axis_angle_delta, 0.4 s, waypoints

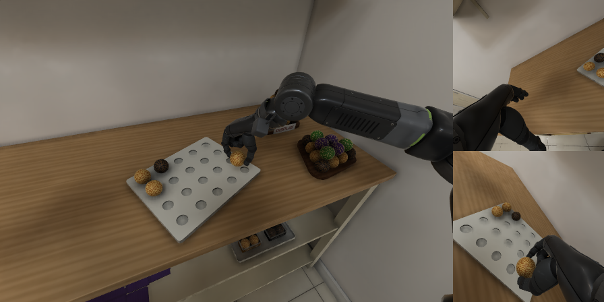R 509 -159 111, 0 0 -100, 75 66 0, 25, tips 15 18 124, 15 72 125, 6 44 63, -10 41 57, -21 41 52. L 318 282 243, 0 0 -100, -88 -48 0, 96, tips 15 12 123, 21 -106 124, 4 -106 125, -13 -107 122, -28 -104 102. Base. Head -15 33. Camera 139 -22 452, 74 -21 -63, -25 -97 3

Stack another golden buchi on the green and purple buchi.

right position: 2.0 -10.0 1.4; rotation: -0.02 0.01 -1.00 15.7; gripper: 1.0; thumb: 0.1 0.9 -0.1; index: 0.1 -0.8 -0.2; middle: 0.0 0.1 0.0; ring: -0.1 0.1 -0.1; little: 0.0 0.0 0.0
left position: 0.0 0.0 0.0; rotation: 0.25 0.56 -0.79 0.4
base: 0.0 0.0 0.0
head: -0.9 -0.2
